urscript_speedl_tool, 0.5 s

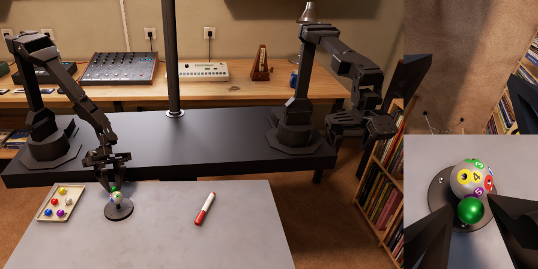R -277 617 649, 22 73 -65, -68 -36 -64, 31. L 392 449 616, 6 100 0, 99 -6 8, 66. Camera 682, 0 54 84, 100 1 0

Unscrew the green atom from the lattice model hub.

speedl(in_tool([0.000, 0.001, 0.001, 0.00, 0.00, 2.24]), a=5) # right
rq_move(138) # right
speedl(in_tool([0.000, 0.000, 0.000, 0.00, 0.00, 0.00]), a=5) # left
rq_move(0) # left
